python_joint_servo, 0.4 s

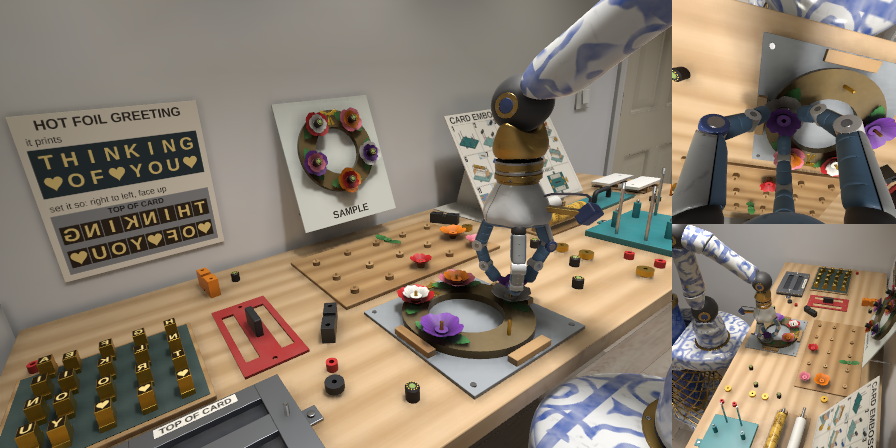R joints -26 -9 -24 135 -5 54 -67, 327 -5 61, -1 -1 -100, 32 95 -1, 36, tips 0 -27 146, 23 12 147, -23 13 147. Torso joints 427. Base. Camera 6 460 344, 83 -45 -32, -50 -86 -9
arm.servo_j([-0.449, -0.160, -0.425, 2.354, -0.088, 0.941, -1.165])
arm.gripper.move(0.036)
arm.move_thumb(0.000, -0.027, 0.146)
arm.move_index(0.023, 0.012, 0.147)
arm.move_middle(-0.023, 0.013, 0.147)
torso.move(0.427)
base.move(0.000, 0.000, 0.000)

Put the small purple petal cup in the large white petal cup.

arm.servo_j([-0.449, -0.137, -0.430, 2.366, -0.079, 0.909, -1.175])
arm.gripper.move(0.033)
arm.move_thumb(0.000, -0.026, 0.146)
arm.move_index(0.022, 0.012, 0.146)
arm.move_middle(-0.021, 0.012, 0.145)
